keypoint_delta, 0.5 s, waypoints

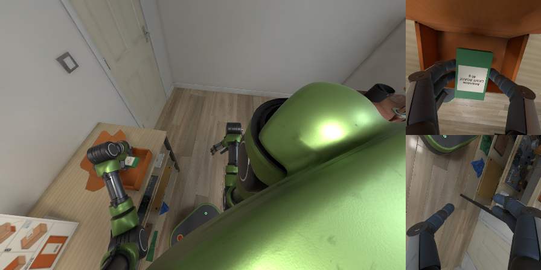R 97 799 411, -54 82 -19, -77 -57 -28, 68, tips 0 -43 146, 12 42 147, -12 41 146. L -407 684 301, -18 98 -2, 11 4 99, 51, tips 0 33 145, 12 -35 147, -12 -36 146. Base. Camera 1603, 0 82 57, 100 0 0

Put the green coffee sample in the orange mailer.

R500499499503503502496498499t500500500i500500500 L500578512499498493501502523t500492498i500510498m500505500 B500500500
